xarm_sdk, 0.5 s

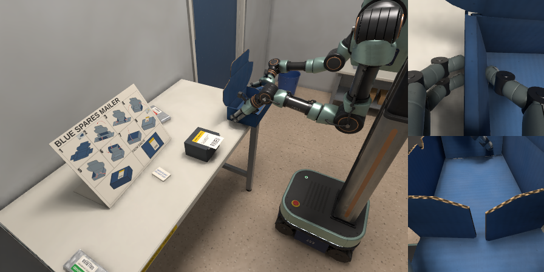R 493 -16 37, 0 94 -34, 100 0 0, 126, tips 0 -85 137, 12 91 136, -12 88 137. L 524 205 34, 67 -6 -74, -2 -100 7, 20, tips 0 18 144, 12 -19 146, -12 -19 146. Base. Camera 85 1110 750, 44 -62 -64, -84 -54 -6
right.set_servo_cartesian([493.0, -16.0, 36.6, 179.9, -70.0, 90.2])
right.set_gripper_position(850)
right.move_thumb(0.0, -85.1, 136.8)
right.move_index(11.5, 90.6, 135.8)
right.move_middle(-11.5, 88.4, 136.9)
left.set_servo_cartesian([524.4, 204.7, 33.5, 174.7, -41.9, 2.5])
left.set_gripper_position(132)
left.move_thumb(0.0, 17.7, 144.0)
left.move_index(11.5, -19.1, 146.1)
left.move_middle(-11.5, -19.0, 145.8)
base.move(0.0, 0.0, 0.0)

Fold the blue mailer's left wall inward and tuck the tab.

right.set_servo_cartesian([492.4, -16.1, 36.7, 180.1, -70.0, 90.1])
right.move_thumb(0.0, -84.1, 137.4)
right.move_index(11.5, 89.4, 136.5)
right.move_middle(-11.5, 85.8, 138.3)
left.set_servo_cartesian([524.1, 205.6, 38.5, 166.1, -41.5, 8.2])
left.set_gripper_position(25)
left.move_thumb(0.0, -0.1, 136.3)
left.move_index(11.5, -3.3, 140.0)
left.move_middle(-11.5, -2.9, 140.7)
base.move(0.0, -0.1, 0.0)
